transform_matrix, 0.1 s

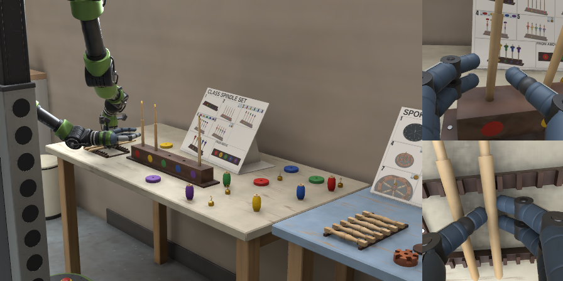R 453 191 25, 0 0 -100, -7 -100 0, 7, tips 0 -13 145, 12 11 146, -12 11 147. L 424 -20 118, 96 -29 1, -29 -96 0, 26, tips 0 22 146, 12 -21 147, -12 -21 147. Base. Camera -1058 -1914 740, 69 68 -26, 70 -71 0
right matrix: 0.997 -0.073 -0.003 0.453 -0.073 -0.997 -0.004 0.191 -0.003 0.004 -1.000 0.025; gripper: 0.007; thumb: 0.000 -0.013 0.145; index: 0.012 0.011 0.146; middle: -0.012 0.011 0.147
left matrix: -0.015 -0.289 0.957 0.424 -0.001 -0.957 -0.289 -0.020 1.000 -0.005 0.014 0.118; gripper: 0.026; thumb: 0.000 0.022 0.146; index: 0.012 -0.021 0.147; middle: -0.012 -0.021 0.147
base: 0.000 0.000 0.000

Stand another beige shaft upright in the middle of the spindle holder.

right matrix: 0.997 -0.078 -0.001 0.455 -0.078 -0.997 -0.007 0.190 0.000 0.007 -1.000 0.045; gripper: 0.000; thumb: 0.000 -0.005 0.142; index: 0.012 0.005 0.145; middle: -0.012 0.005 0.144
left matrix: -0.016 -0.289 0.957 0.424 -0.002 -0.957 -0.289 -0.020 1.000 -0.006 0.015 0.118
